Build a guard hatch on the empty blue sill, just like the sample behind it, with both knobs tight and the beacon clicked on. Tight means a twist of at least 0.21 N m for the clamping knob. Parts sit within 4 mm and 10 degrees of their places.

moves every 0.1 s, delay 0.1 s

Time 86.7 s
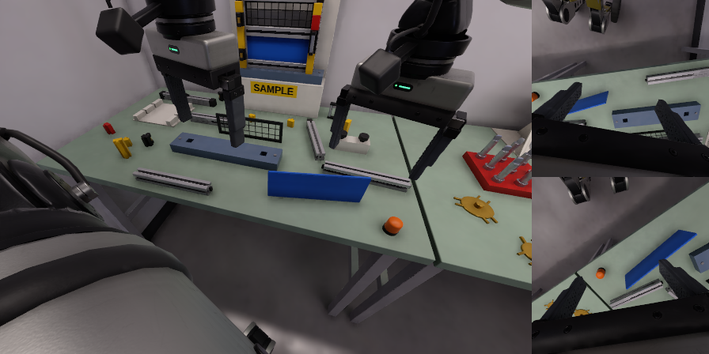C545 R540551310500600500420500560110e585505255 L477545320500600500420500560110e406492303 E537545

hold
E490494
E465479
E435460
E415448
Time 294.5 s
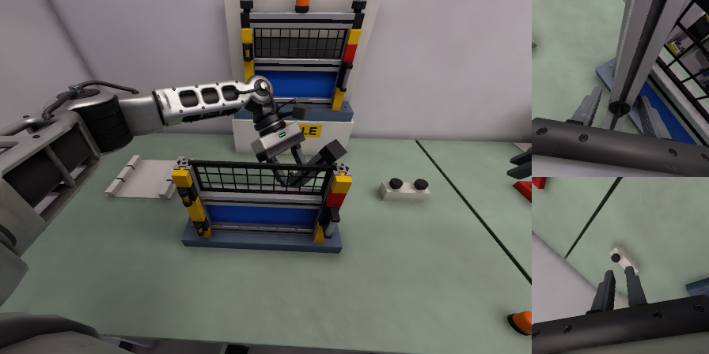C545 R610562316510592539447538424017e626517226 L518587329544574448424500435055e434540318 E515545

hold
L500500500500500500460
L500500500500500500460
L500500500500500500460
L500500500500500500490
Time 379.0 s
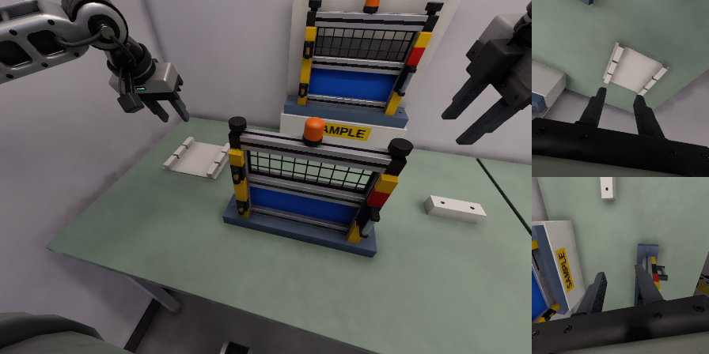C545 R579546319506597525494526404043e617506247 L446562359510591539401507509042e387524290 E515545

R552527496508509500500e521521464
R552526497508509501500e518523465
R549524496507508501500e514523468
R544522497506507500500e510519472
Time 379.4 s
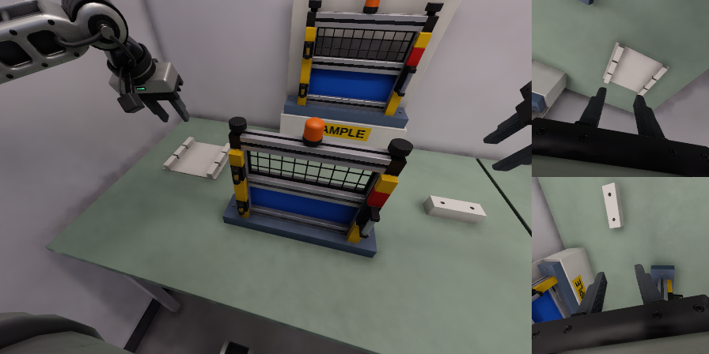C545 R602557317508593535481536409043e625515232 L446562359510591539401507509042e387524290 E515545

R531516498505505500500
R516508499503503500500
R505502499
R501500500
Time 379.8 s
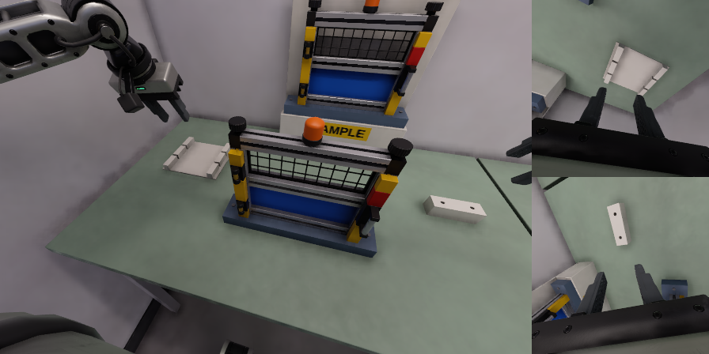C545 R610562316510591539476540412043e627519226 L446562359510591539401507509042e387524290 E515545

hold
hold
hold
hold
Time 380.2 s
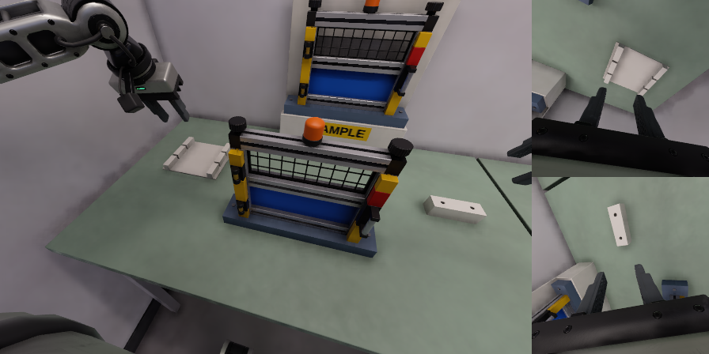C545 R610562316510591539476540412043e627519227 L446562359510591539401507509042e387524290 E515545

hold
hold
hold
hold
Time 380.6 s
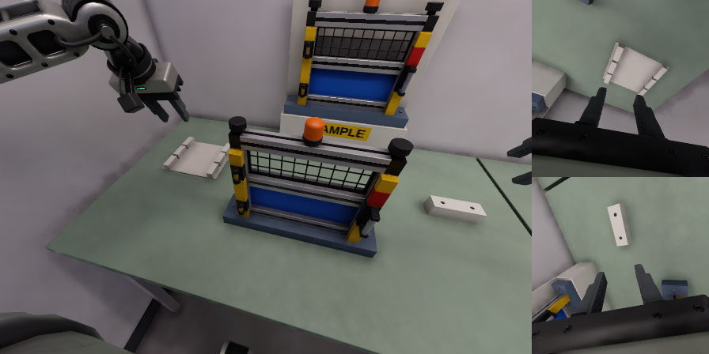C545 R610562316510591539476540412043e627519227 L446562359510591539401507509042e387524290 E515545

done
